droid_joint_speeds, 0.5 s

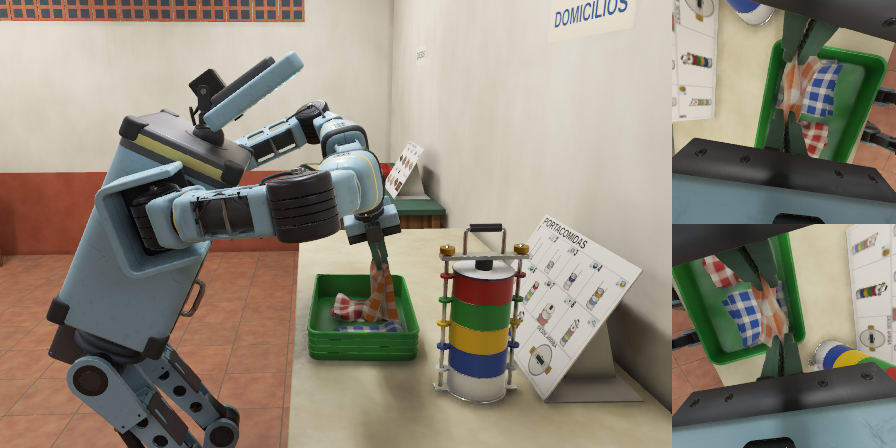R joints 131 45 -97 118 89 -73 -11, 485 -142 208, 27 18 -95, 96 -9 25, 4. L joints 142 9 -109 98 101 -58 -11, 489 -60 207, 23 -23 -94, -96 10 -26, 4. Torso joints 413. Base. Camera 293 -1221 580, 8 96 -25, 100 -9 0

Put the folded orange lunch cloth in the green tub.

[-0.08, -0.04, -0.11, -0.12, -0.10, 0.13, -0.06, 0.95, -0.13, -0.04, -0.06, -0.12, -0.08, 0.06, -0.07, 1.00, -0.001, 0.000, 0.000, 0.000]
